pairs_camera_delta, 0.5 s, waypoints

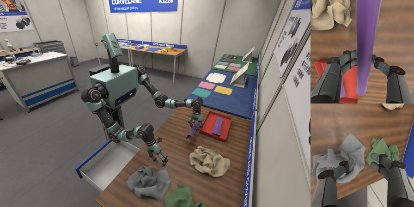R 30 357 841, 36 88 32, 76 -8 -64, 40, tips 0 -29 146, 12 28 147, -12 28 146. L 328 198 1132, 9 86 51, -83 -22 51, 25, tips 0 27 146, 12 -15 147, -12 -16 147. Base. Camera 1716, -2 -84 -55

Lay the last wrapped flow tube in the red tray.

R: position x=+0 y=+0 z=+0 grip=-1 thumb thumb_x=+0 thumb_y=+0 thumb_z=+0 index index_x=+0 index_y=+0 index_z=+0 middle middle_x=+0 middle_y=+0 middle_z=+0 | L: position x=+0 y=+0 z=+0 grip=-15 thumb thumb_x=+0 thumb_y=-16 thumb_z=-5 index index_x=+0 index_y=+13 index_z=-5 middle middle_x=+0 middle_y=+12 middle_z=-4 | base forward=+8 left=+21 turn_left=-0.1
